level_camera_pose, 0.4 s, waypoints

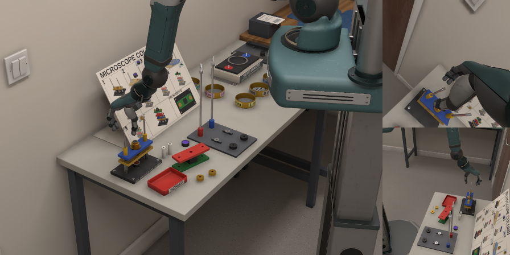R -209 1039 1665, 1 100 0, -87 1 50, 53, tips 15 13 124, 24 80 125, 6 81 125. Base. Camera 1220, 0 53 85, 100 0 0
R448760666501600500413501550053t500500500i500500500m500500500 B500500500

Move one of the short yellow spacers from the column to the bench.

R448778666500600500413500550053
